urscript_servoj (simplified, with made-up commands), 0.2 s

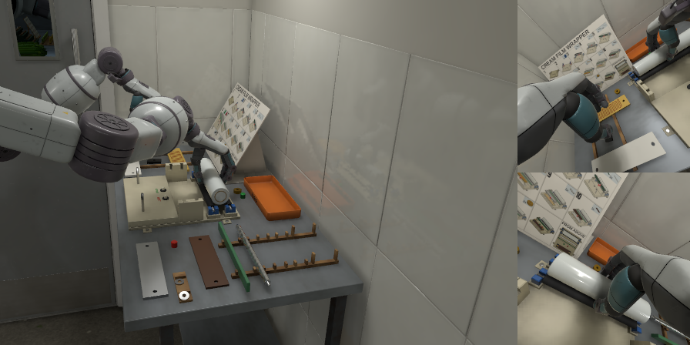R joints 86 6 -87 74 33 -73 76, 795 197 875, 0 0 -100, 100 1 0, 50, tips 21 22 153, 34 92 154, 9 93 154. L joints 27 33 16 114 35 -92 1, 623 473 970, 0 0 -100, -100 -1 0, 41, tips 21 -28 153, 33 -89 154, 9 -89 154. Torso joints 516. Base. Camera 523 -1140 1476, 28 88 -39, 96 -28 5
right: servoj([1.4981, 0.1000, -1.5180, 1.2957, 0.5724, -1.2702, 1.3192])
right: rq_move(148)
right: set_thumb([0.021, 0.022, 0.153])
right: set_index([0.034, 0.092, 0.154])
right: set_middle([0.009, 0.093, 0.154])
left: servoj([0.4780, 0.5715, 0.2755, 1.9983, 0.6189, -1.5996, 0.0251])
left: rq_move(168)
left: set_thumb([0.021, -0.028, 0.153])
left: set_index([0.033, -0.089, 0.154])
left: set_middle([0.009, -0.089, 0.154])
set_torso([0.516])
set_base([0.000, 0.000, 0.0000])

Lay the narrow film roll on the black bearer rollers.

right: servoj([1.4934, 0.1008, -1.5189, 1.2964, 0.5673, -1.2679, 1.3214])
right: rq_move(180)
right: set_thumb([0.023, 0.044, 0.149])
right: set_index([0.032, 0.081, 0.153])
right: set_middle([0.009, 0.082, 0.151])
left: servoj([0.4769, 0.5714, 0.2759, 1.9993, 0.6189, -1.5997, 0.0252])
left: set_thumb([0.021, -0.027, 0.153])
left: set_index([0.033, -0.088, 0.154])
set_base([0.000, 0.000, 0.0002])
